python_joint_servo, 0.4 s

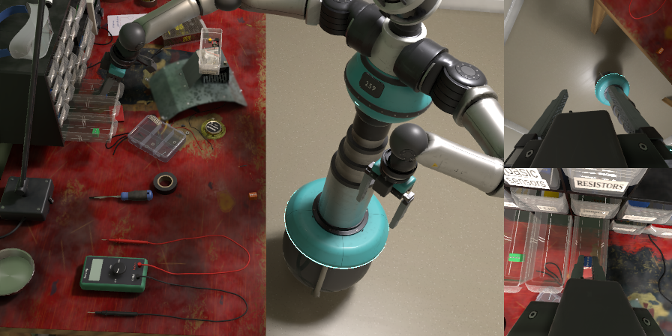R joints 83 63 -96 55 77 -58 43, 501 -564 97, 31 -31 -90, -71 -71 0, 14. L joints 99 65 -80 120 103 -104 57, 331 230 246, 0 0 -100, 0 -100 0, 80. Torso joints 195. Camera 1071 483 1274, -47 -39 -79, -72 69 8
right.servo_j([1.450, 1.104, -1.674, 0.959, 1.338, -1.018, 0.750])
right.gripper.move(0.014)
left.servo_j([1.722, 1.139, -1.389, 2.092, 1.791, -1.809, 0.987])
left.gripper.move(0.080)
torso.move(0.195)

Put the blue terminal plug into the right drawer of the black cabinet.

right.servo_j([1.439, 1.100, -1.673, 0.953, 1.338, -1.006, 0.753])
right.gripper.move(0.029)
left.servo_j([1.722, 1.137, -1.389, 2.091, 1.791, -1.810, 0.987])
